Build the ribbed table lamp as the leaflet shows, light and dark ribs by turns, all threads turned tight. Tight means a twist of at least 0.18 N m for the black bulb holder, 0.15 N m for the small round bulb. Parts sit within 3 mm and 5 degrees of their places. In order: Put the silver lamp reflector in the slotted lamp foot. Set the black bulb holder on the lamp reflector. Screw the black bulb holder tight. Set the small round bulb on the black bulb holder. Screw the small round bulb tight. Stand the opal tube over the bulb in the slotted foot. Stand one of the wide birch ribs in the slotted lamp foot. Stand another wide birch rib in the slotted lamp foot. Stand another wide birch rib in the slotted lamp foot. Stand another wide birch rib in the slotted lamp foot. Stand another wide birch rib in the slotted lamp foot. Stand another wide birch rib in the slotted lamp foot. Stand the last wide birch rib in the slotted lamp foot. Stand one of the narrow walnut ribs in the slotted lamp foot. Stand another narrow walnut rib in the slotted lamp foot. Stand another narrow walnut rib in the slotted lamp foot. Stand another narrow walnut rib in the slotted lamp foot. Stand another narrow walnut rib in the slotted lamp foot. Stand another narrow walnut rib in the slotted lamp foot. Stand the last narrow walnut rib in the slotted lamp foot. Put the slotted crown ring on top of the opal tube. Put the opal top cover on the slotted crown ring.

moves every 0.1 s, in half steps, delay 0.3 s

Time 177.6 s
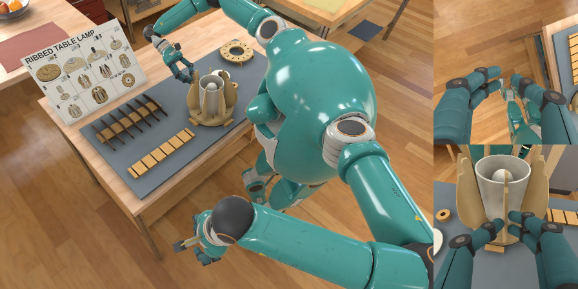C554 R476699483566553447442491419007t500488646i512513647m488511647e503639526 L495664299474596514466477591013t500516646i512485647m488486647e582612271

R448524487465456573500
R447522490464448568500
R450518495466440563500
R456518494467434557500
R461514489467430553500
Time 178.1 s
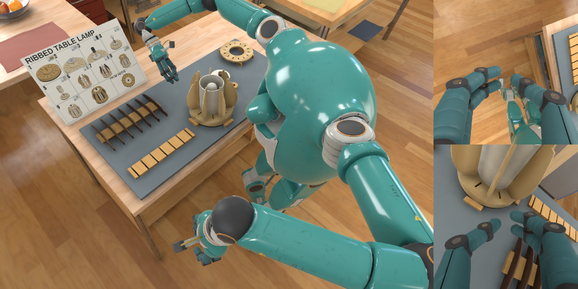C554 R459703483547571447489446417012t500485646i512514647m488515646e501640524 L495664299474596514466477591013t500516646i512485647m488486647e582612271

R462510483465428547500
R464508480464426545500
R466508474464426545500
R466506474465426547500
R466508479468426547500
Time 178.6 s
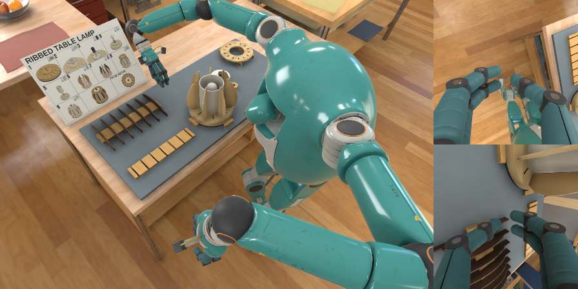C554 R446708479543577452570438464013t500485646i512514647m488515646e493647516 L495664299474596514466477591013t500516646i512485647m488486647e582612271

R464510487470424546500
R463514501476422545500
R463518513481422542500
R471532518485434533500
R482542516490450522500
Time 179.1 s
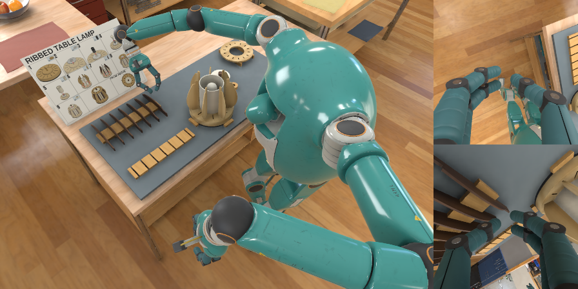C554 R436711475541582460588475540013t500484646i512514647m488515646e485651505 L495664299474596514466477591013t500516646i512485647m488486647e582612271

R490530511497472514500
hold
hold
hold
R500516500500502500500
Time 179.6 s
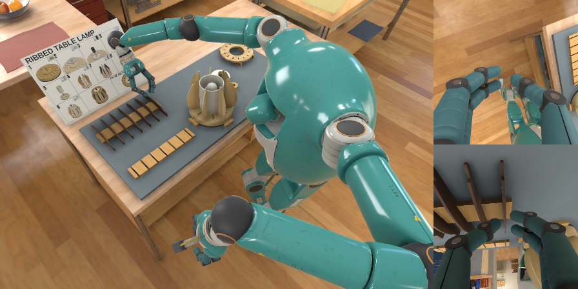C554 R431718479539587469569494572013t500485646i512514647m488515646e482653497 L495664299474596514466477591013t500516646i512485647m488486647e582612271

R499532498
R501536497500502500500
R500532500t500505500i500496500m500496500
R500522500t500506500i500495500
R500512500i500495500m500496500
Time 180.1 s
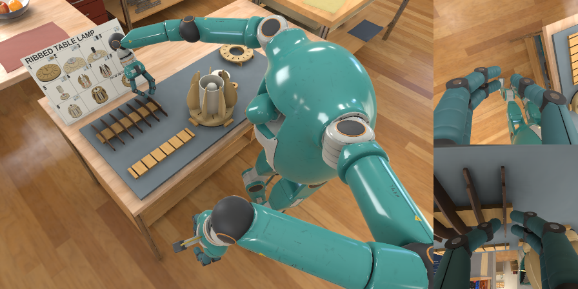C554 R432723479539587469570494571013t500485646i512514647m488515646e481656495 L495664299474596514466477591013t500516646i512485647m488486647e582612271

Rt500506500i500495500m500495500
Rt500505500i500495500m500495500
Rt500501500i500499500
Rt500504498i500497498m500498499
R500494500t500509496i500493497m500495498
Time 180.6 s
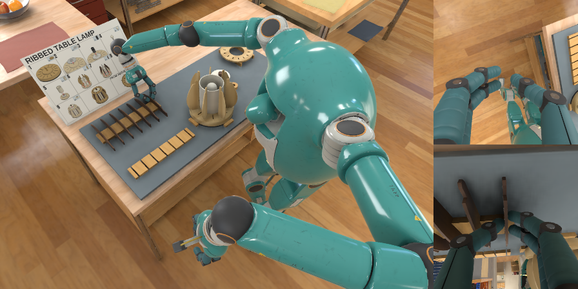C554 R432726479539587469570494571002t500491646i512509647m488510647e481658493 L495664299474596514466477591013t500516646i512485647m488486647e582612271

R500462500t500514493i500490495m500492496
R500428493t500514493i500490496m500491496
R502418461503502501500i500489495m500490495
R509428422505502497500i500489496
R519440397507502496500
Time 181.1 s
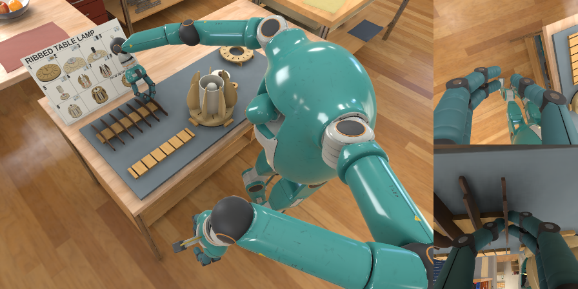C554 R431720479539587469570494571000t500492646i512508647m488509647e482654498 L495664299474596514466477591013t500516646i512485647m488486647e582612271

R529448386510502494500
R548460387516502488500
R563468387521504485500
R576476393531504486500e481484458
R588480402542504488500
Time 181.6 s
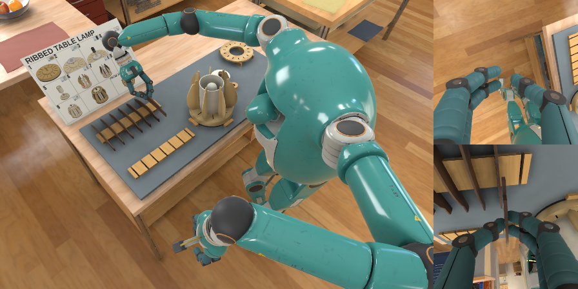C554 R439702451542587477571484569000t500493645i512508647m488509646e480647497 L495664299474596514466477591013t500516646i512485647m488486647e582612271

R599476412553508496500e477462439
R607472426564510506500e477434427
R618468447571512518500e482410417
R624468469576514529500e491398405
R624470493579514541500e503396393
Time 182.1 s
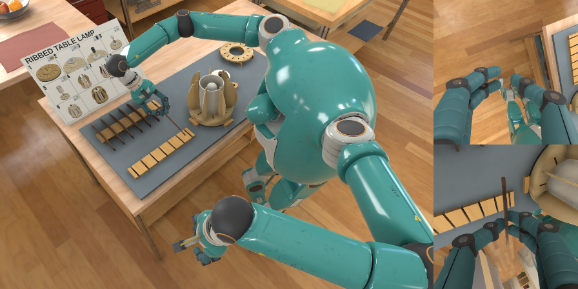C554 R461696428548588507573456553000t500493645i512508647m488509646e474637481 L495664299474596514466477591013t500516646i512485647m488486647e582612271

R622476512579514553500e519398369
R607482526575510562500e533414358
R585488540570506565500e549432353
R553498561552504551500e540458401
R524504574531502532500
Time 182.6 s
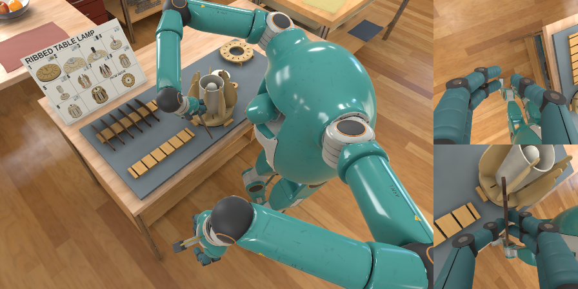C554 R496688426517570569595470507000t500493645i512508647m488509646e477610449 L495664299474596514466477591013t500516646i512485647m488486647e582612271

R507520566514502515500
R499530545
R499524522
R500508504500500500500
hold
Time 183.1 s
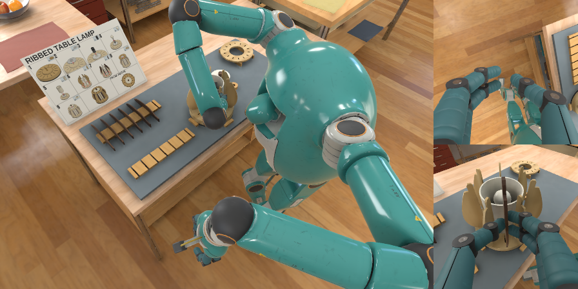C554 R503691443501551586600496501000t500493645i512508647m488509646e481607438 L495664299474596514466477591013t500516646i512485647m488486647e582612271

hold
R498506501501500502500
R498512501
R498512501501500502500
R500510500
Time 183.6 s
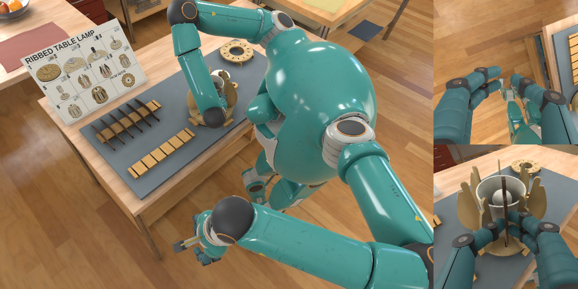C554 R503692443501551586600497501000t500493645i512508647m488509646e481608438 L495664299474596514466477591013t500516646i512485647m488486647e582612271

R500510500
R500510500
hold
hold
hold
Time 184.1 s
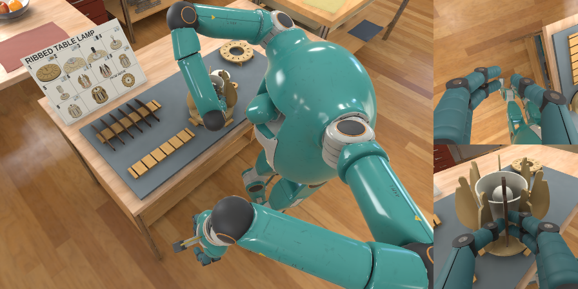C554 R503695444501550587600498501000t500493645i512508647m488509646e481610436 L495664299474596514466477591013t500516646i512485647m488486647e582612271

R500516500
R500532500t500510495i500491496m500493497
R500524500t500503499i500497499m500497499
R500508500t500499500i500501500m500501500
R500502496t500498500i500502500m500502500
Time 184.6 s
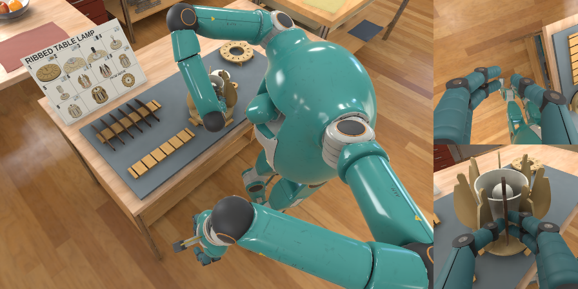C554 R503698444501550587600498501000t500493645i512508647m488509646e480613435 L495664299474596514466477591013t500516646i512485647m488486647e582612271

R502500487t500497500i500504500m500503500
R504490456t500496500i500504500m500504500
R496484428495500496500t500496500
R457498430475506478500t500496500i500503500
R414516451456510459500
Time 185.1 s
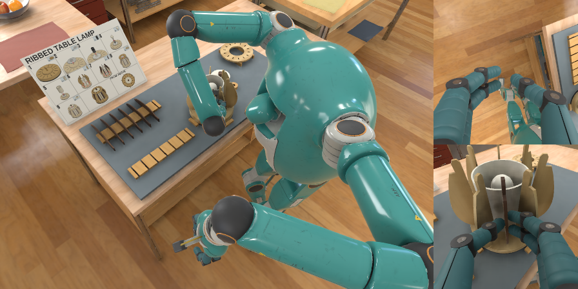C554 R503699439501550587600498501006t500489646i512512647m488512646e481614432 L495664299474596514466478591013t500516646i512485647m488486647e582612271

R383522489450506453500
R375520525450498453500
R382518553451490457500
R390518569451486462500
R392518577447482467500
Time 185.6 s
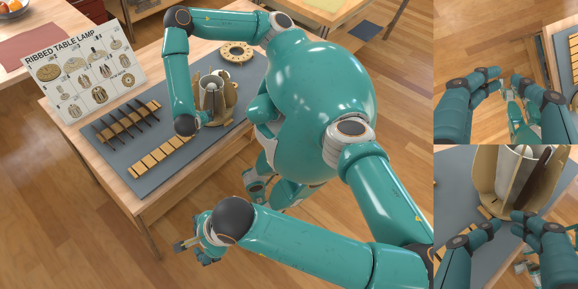C554 R481702430525573563593464504012t500485646i512514647m488514647e475618453 L495664299474596514466477591013t500516646i512485647m488486647e582612271

R393520579443480476500
R394520576438480486500e513524588
R394520571434482495500
R395520573431480506500
R402522574434480514500
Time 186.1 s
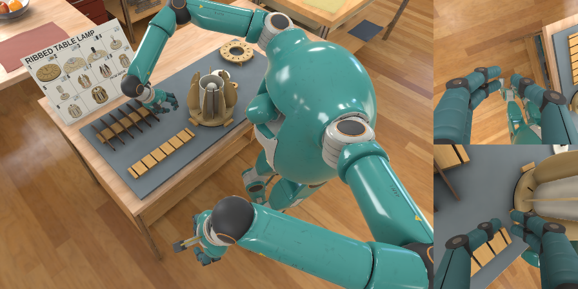C554 R454707448540587531579451537012t500485646i512515647m488514647e475626482 L495664299474596514466477591013t500516646i512485647m488486647e582612271

R423534566446482519500
R447546548461486517500
R474532523480492510500
R493512504
hold
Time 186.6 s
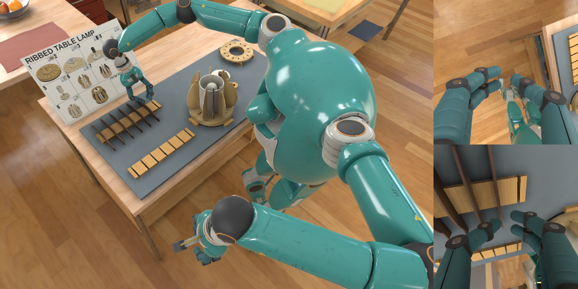C554 R429715466530594484572488568012t500485646i512515647m488514647e479638495 L495664299474596514466477591013t500516646i512485647m488486647e582612271

hold
hold
hold
R500512500
R500526500
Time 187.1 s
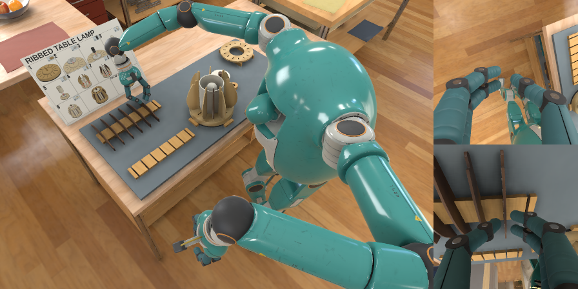C554 R427718468528594480571494570012t500485646i512515647m488514647e479639496 L495664299474596514466477591013t500516646i512485647m488486647e582612271

R502532499
R500528500499500503500t500505500i500495500m500496500
R500520500t500506500i500494500m500495500
R500512500500500500500t500506500m500495500
Rt500506500i500494500m500495500
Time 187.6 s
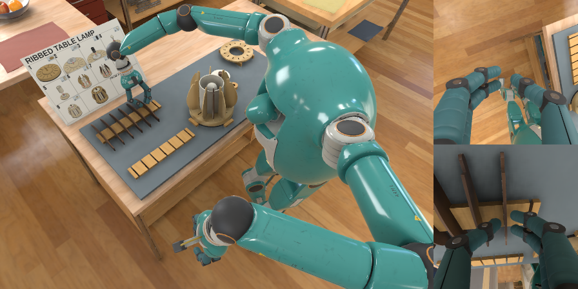C554 R427724468527594480571495571009t500487646i512513647m488513647e479643495 L495664299474596514466477591013t500516646i512485647m488486647e582612271

Rt500505500i500494500m500495500
Rt500502499i500498499m500499500
Rt500506497i500495497m500496498
R500496500t500511494i500491495m500493496
R500464500t500514493i500489495m500490495
